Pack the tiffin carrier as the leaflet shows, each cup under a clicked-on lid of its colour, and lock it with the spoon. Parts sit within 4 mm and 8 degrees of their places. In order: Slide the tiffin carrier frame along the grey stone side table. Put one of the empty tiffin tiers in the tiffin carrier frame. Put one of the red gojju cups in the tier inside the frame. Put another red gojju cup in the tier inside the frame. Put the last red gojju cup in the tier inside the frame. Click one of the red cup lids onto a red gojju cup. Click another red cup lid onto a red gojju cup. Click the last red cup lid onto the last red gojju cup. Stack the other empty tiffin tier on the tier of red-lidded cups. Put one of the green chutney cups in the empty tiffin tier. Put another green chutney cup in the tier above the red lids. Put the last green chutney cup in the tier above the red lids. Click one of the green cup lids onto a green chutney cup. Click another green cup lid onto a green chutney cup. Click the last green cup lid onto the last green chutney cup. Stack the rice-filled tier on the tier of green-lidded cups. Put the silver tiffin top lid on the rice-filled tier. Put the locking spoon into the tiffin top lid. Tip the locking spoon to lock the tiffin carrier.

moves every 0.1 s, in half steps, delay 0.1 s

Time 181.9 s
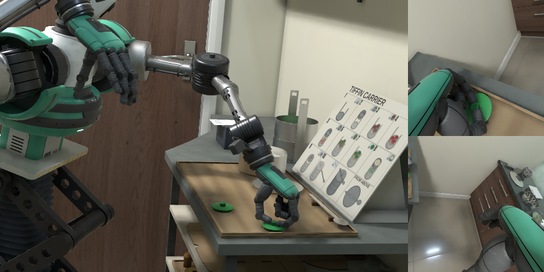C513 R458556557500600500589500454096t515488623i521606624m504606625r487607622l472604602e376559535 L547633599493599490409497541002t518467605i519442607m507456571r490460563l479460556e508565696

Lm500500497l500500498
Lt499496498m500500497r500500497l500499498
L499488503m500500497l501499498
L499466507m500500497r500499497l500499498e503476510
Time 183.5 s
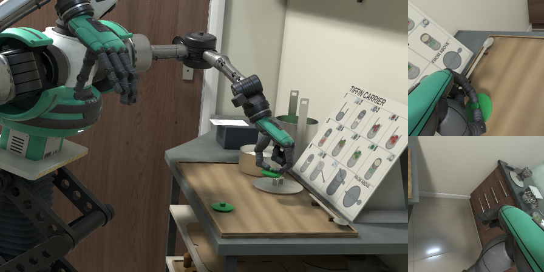C513 R459556557500600501589500455096t515488623i521606624m504606625r487607622l472604602e376559535 L550617653493599489409498541002t518466606i520443608m507455562r490458556l478458551e500556745

L505484607e441502574
L505482607
L504484605
L502486606
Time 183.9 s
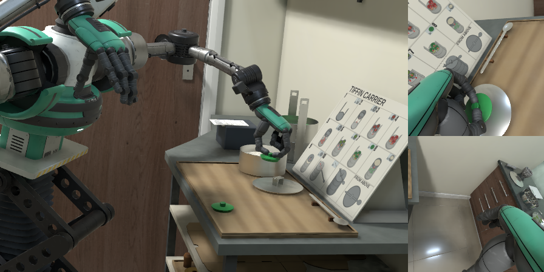C513 R458556557500600501589500455096t515488623i521606624m504606625r487607622l472604602e376559536 L551613676493599489409498541002t518466606i520443608m507455562r490458556l478458551e487556762

L504484605
L504482605500500500500t501497499i501508495r499499499
L504484605
L504484605
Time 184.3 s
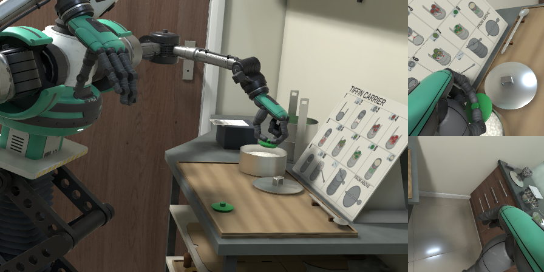C513 R458556557500600501589500455096t515488623i521606624m504606625r487607622l472604602e376559536 L552610699493599489409498541002t518466606i520443608m507455562r490458556l478458551e472559773

L505484607
L505484607
L504484605e459512513
L504484605e466512510
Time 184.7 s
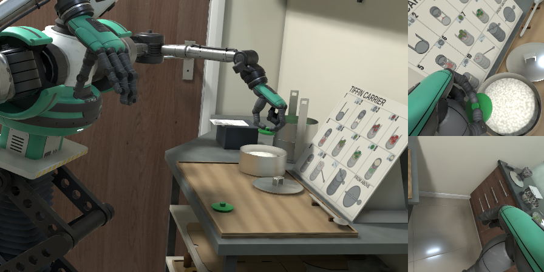C513 R458556557500600500589500455096t515488623i521606624m504606625r487607622l472604602e376559536 L553607722493599489409498541002t518466606i520443608m507455562r490457556l478458551e461561778

L506484604e473510506
L506482604e480506505
L504484601e487504501
L504486594e493502499
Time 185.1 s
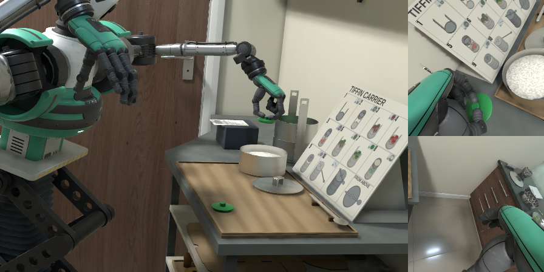C513 R458556557500600500589500454096t515488623i521606624m504606625r487607622l472604602e377559535 L554603745493599489409498541002t518466606i520443608m507455562r490457556l478458551e455563780

L502488577e497500499
L502492556500500500500e502500499
L502494536
hold
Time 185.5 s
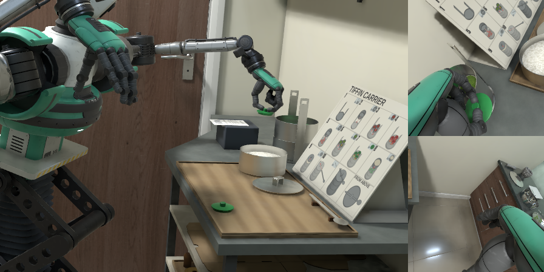C513 R458556557500600500589500455096t515488623i521606624m504606625r487607622l472604602e376559535 L555601761493599489409498541002t518466606i520443608m507455562r490457556l478458551e453563780

L501498502
hold
hold
L524498494501500497500
